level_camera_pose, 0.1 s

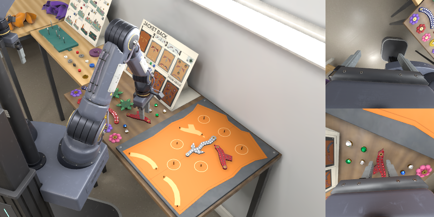R -83 1048 1108, 0 100 0, -44 0 -90, 37. L -667 827 1230, 0 100 0, 96 0 -29, 110. Base. Camera 1086, 0 68 74, 100 0 0
R479762527500600500456500410037 L333707557500600500596500471110 B500500500

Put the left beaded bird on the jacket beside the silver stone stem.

R479765527 L333707558
